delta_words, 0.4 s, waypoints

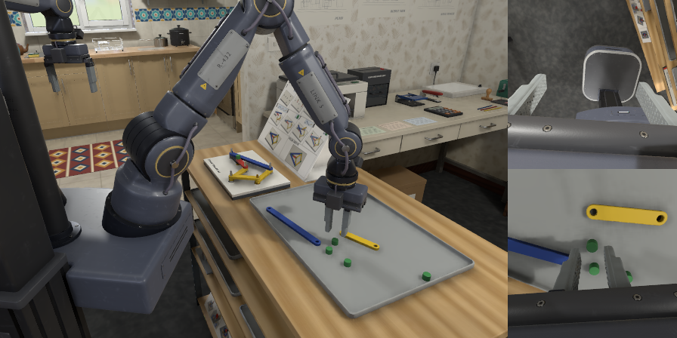R 188 486 692, 0 100 0, 85 0 -52, 28. L -533 209 1033, 0 100 0, 99 0 -14, 110. Base. Camera 536, -1 42 91, 100 2 0

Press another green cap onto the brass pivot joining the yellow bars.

R left 1 down 13 L right 0 tipaway 0 B500500500
